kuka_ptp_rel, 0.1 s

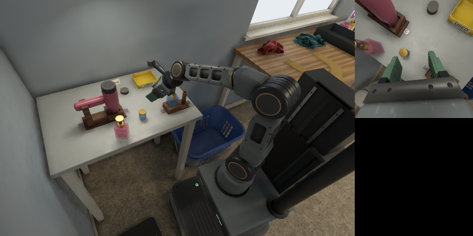R joints 65 -1 114 30 35 133, 307 -393 140, 50 -38 -78, -61 -79 0, 62. Torso joints 290. Base. Camera 488 230 721, -30 -59 -75, -93 35 9

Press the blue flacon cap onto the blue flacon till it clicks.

PTP_REL {A1 -1.59, A2 1.66, A3 -0.63, A4 1.30, A5 -0.45, A6 -2.12}
GRIP(65.7)
